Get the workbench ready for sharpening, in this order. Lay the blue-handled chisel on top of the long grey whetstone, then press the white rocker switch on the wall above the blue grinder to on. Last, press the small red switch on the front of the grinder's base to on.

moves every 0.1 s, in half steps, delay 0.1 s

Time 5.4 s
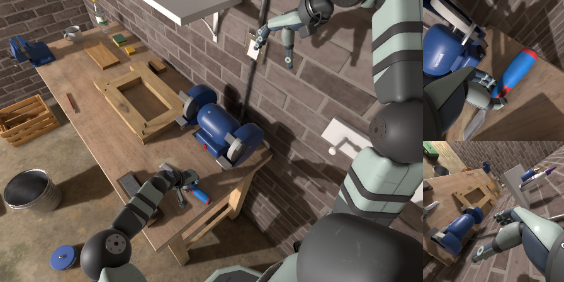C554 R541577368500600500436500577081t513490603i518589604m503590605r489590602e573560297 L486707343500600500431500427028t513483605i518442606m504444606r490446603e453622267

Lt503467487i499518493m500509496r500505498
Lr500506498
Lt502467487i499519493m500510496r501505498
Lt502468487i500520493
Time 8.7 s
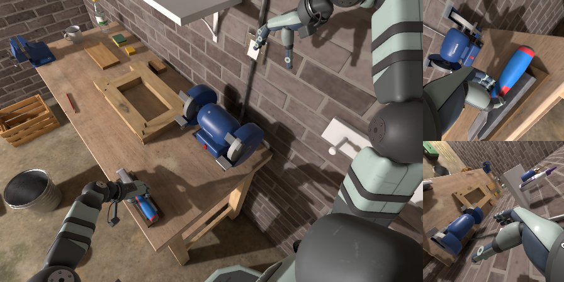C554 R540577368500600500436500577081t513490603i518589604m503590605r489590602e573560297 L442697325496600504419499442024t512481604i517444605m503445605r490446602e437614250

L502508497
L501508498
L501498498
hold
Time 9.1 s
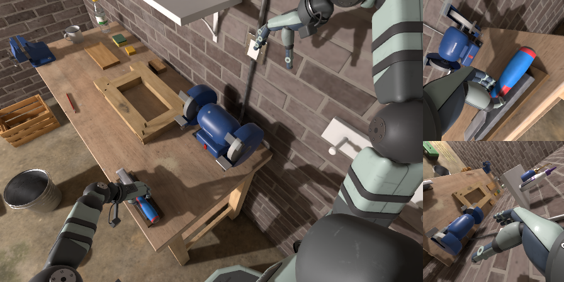C554 R541577368500600500436500577081t513490603i518589604m503590605r489590602e573560297 L442698325497600504419499441024t513481604i517444605m503445605r490446602e437615250

hold
L501498498
hold
hold
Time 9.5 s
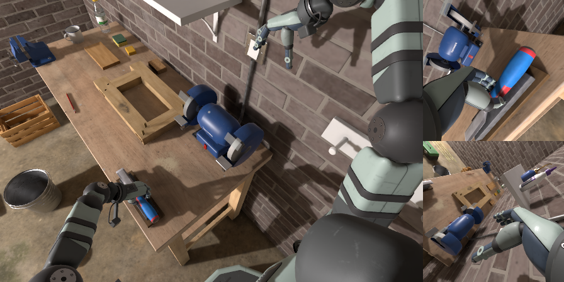C554 R540577368500600500436500577081t513490603i518589604m503590605r489590602e573560297 L442698325497600503419499441024t512481604i517444605m503445605r490446602e437615250

Lt500469489i500517494m501509497r500504499
Rt500503501i500497501m500496500r500496500 Lt500484496i500509498m501504499r500502499
Rt500507501i500493501m500493500r500493500 L501500498t500501500i499500500m499500500r501500500
Rt500510501i500490501m500490500r500490500 Li499499500m499500500r500499500
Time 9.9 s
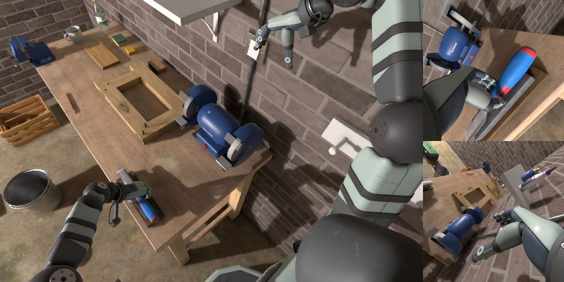C554 R540577368500600500436500577081t513491604i518588605m503588605r489588602e573560297 L442698325497600503419499441025t512482604i518444605m503445605r490446602e437615250

Rt500511500i500489500m500489500r500489500 Lm500499500
Rt500511500i500490500m500489500r500489500 Lt500499500i500499500m500499500r500499500
Rt500505500i500498500m500498500r500494500 Lt500500499i500498500m500498500r500498500
Rt501520499i500489500m500494500r500495500 Lt500504500i500494500m500494500r500494500
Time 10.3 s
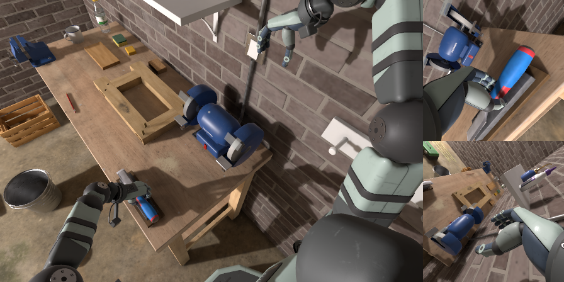C554 R540577368500600500436500577059t513504604i518574605m503575605r490575602e573560297 L442698325497600504419499441029t512484605i517443605m503444605r490445602e437615250

Rt500503500i500498500m500498500r500499500 Lt500506500i501491500m500491500r500489500
Rt500501500i500497500m500495500r500498500 Lt500508500i501489500m501489500r500489500
Lm501491500r500489500
Li500495500m501494500
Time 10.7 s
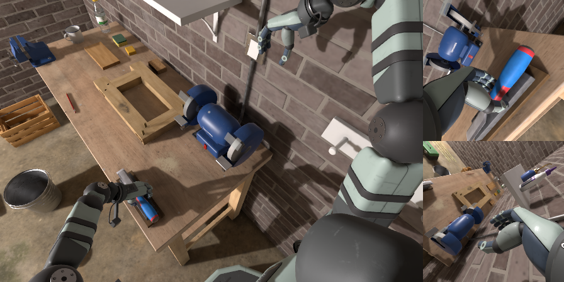C554 R540577368500600500436500577049t513509605i518571606m503571605r490572602e573560297 L442698325497600503419499441047t512491604i518432605m503432605r490433602e437615250

Rr500499500
hold
hold
hold
Lt500499500
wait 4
R497504501502498497500 L499482497
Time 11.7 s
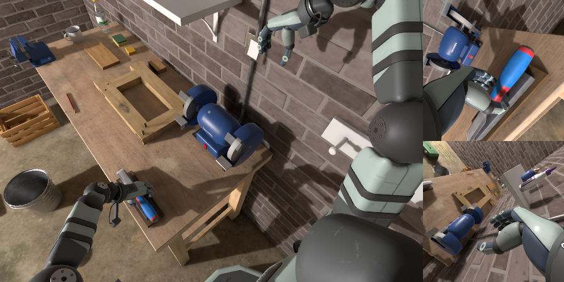C554 R540577368500600500436500577050t513508605i518571606m503571605r490571602e573560297 L442698325497600503419499441050t512492604i518430605m504430605r490429602e437615250

R489512507505492491500 L499458497
R479522516507488483500e469504510 L510438506499494495500
R472532523510484478500e459508511 L527428521492482486500
R469538528511480474500e451510513 L544442535487470478500
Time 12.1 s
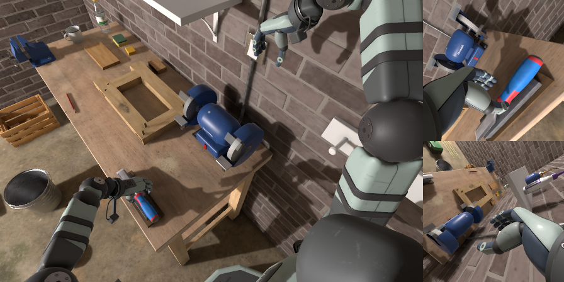C554 R538580371508600504431503573050t513508605i518571606m503571605r490571602e570561298 L444689327499600502421501438050t512492604i518430605m504430605r490429602e437611249

R467538532512480472500e448514518 L558472548484460472500
R469538533514480473500 L564494554482454468500
R471540534514478473500 L567500556481452466500
R474538536514478473500 L562500553483452467500
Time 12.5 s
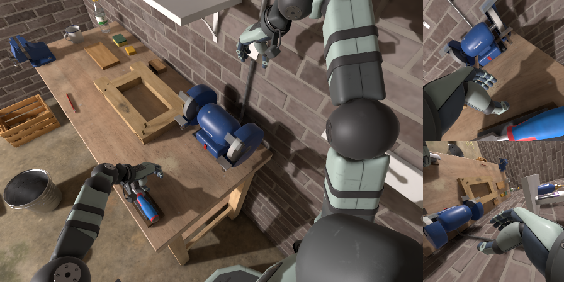C554 R531589379526595516422511562050t513508605i518571606m503571605r490571602e559563300 L456683337521598493444506418050t512492604i518430605m504430605r490429602e440613253

R479538536514478473500 L560500547482452468500
R484538539514480473500 L555500544482452468500
R488540544514480473500 L551500539483452467500
R490542548513480470500 L546502536483452467500
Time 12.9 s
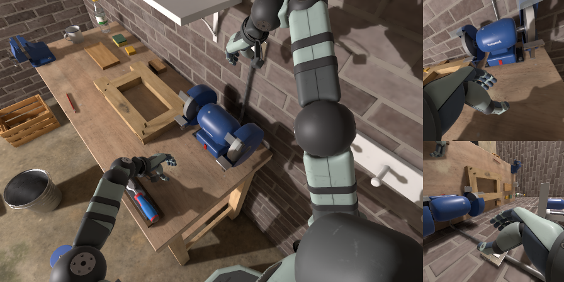C554 R527598390543585532416524550050t513508605i518571606m503571605r490571602e547570306 L471683349550586492482502402050t512492604i518430605m504430605r490429602e444622260

R492540549512478472500 L540502531482452468500
R497538549514478473500 L538502527480452467500
R501538549514480473500 L535502523480452467500
R505536547514480473500 L535502523482452468500
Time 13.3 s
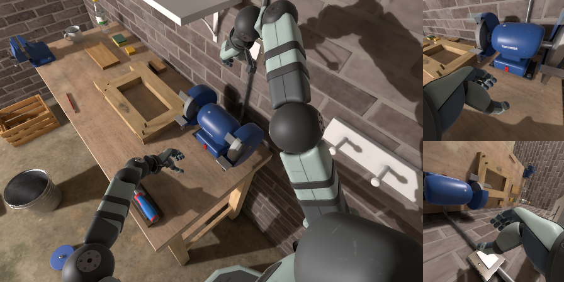C554 R526605400552573544416536540050t513508605i518571606m503571605r490571602e541576310 L479684355568573500512490401050t512492604i518430605m504430605r490429602e445626261

R509530545514478473500 L535502523482452468500e507536511
R516522540514480473500 L535502523483454467500
R524514535512480475500 L535502523483454467500
R525508524510484478500 L536502521482452468500
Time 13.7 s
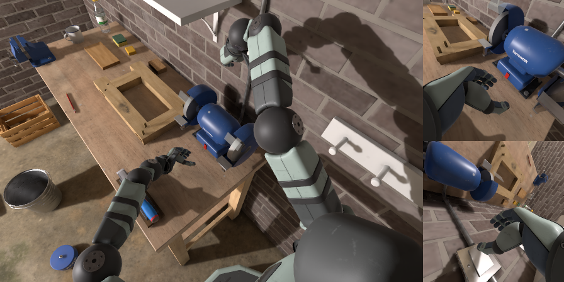C554 R528611411557557559419549532050t513508605i518571606m503571605r490571602e536583315 L486684362581556517539470413050t512492604i518430605m504430605r490429602e446633263

R523502516507488483500 L539502521480452467500
R515500506505494491500 L539510521482454468500
R507500500502498497500 L536522521482456471500
L531530518485462475500
